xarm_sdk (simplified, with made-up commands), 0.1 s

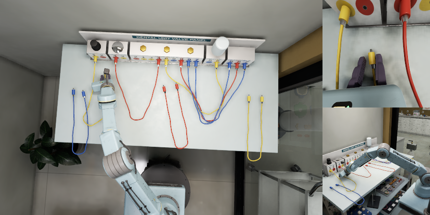R 752 332 18, 74 18 -65, 23 -97 -1, 25. Base. Camera 494 35 1264, 9 1 -100, 5 -100 0
arm.set_servo_cartesian([751.8, 331.8, 17.9, -179.5, -49.6, 13.2])
arm.set_gripper_position(290)
base.move(0.0, 0.0, 0.0)

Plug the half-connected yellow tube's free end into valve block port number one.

arm.set_servo_cartesian([751.2, 332.8, 16.2, -179.5, -49.7, 12.9])
